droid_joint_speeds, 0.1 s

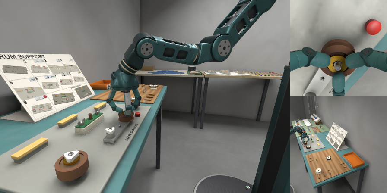R joints -38 36 63 -22 -65 -146, 538 311 36, 0 0 -100, -99 -12 0, 24, tips 0 -22 136, 17 10 137, -17 10 137. Torso joints 743. Base. Camera 310 720 234, 34 -90 -28, -94 -35 -1

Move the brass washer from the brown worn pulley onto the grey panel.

[0.00, 0.00, 0.06, 0.01, -0.06, -0.02, 0.94, 0.000, 0.000, 0.000, 0.000, 0.000, 0.000, 0.015, -0.010, -0.011, 0.000, 0.000, 0.000, 0.00]
